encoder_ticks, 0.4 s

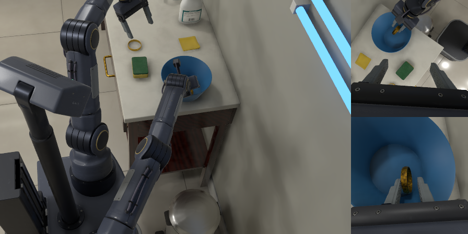R joints -55 98 21 15 138 -48 -26, 481 460 60, 39 48 -78, 91 -6 41, 32. L joints 51 6 -10 66 15 97 59, 296 560 319, 31 -28 -91, -84 -53 -12, 87. Torso joints 522. Camera 96 -532 1400, 19 53 -83, 97 -22 8
1422,3167,2286,2219,3621,1502,1752,32,2630,2114,1933,2797,2222,3147,2725,87,522

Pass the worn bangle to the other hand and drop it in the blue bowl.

1425,3115,2288,2268,3614,1491,1768,32,2630,2113,1933,2797,2222,3147,2725,87,522
